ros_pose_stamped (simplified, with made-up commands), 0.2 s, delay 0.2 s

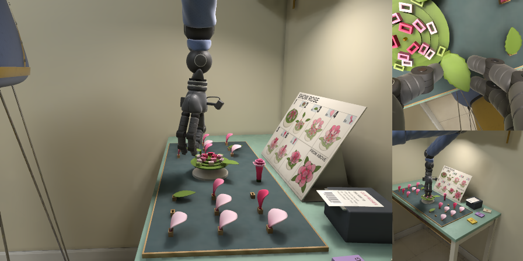R 658 -150 928, -11 -2 -99, -63 -77 8, 32, tips 0 -30 176, 15 22 178, -15 27 178. Base. Camera 436 -926 1174, 28 93 -23, 96 -29 -2
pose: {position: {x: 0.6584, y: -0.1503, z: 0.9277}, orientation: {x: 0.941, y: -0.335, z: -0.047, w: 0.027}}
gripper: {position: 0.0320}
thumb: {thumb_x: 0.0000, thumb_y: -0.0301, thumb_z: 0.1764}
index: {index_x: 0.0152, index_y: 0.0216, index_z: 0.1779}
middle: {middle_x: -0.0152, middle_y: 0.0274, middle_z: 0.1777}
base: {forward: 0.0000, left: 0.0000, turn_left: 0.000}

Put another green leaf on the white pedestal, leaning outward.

pose: {position: {x: 0.6582, y: -0.1508, z: 0.9233}, orientation: {x: 0.997, y: -0.060, z: -0.037, w: 0.041}}
gripper: {position: 0.0172}
thumb: {thumb_x: 0.0000, thumb_y: -0.0197, thumb_z: 0.1734}
index: {index_x: 0.0152, index_y: 0.0124, index_z: 0.1749}
middle: {middle_x: -0.0152, middle_y: 0.0207, middle_z: 0.1759}
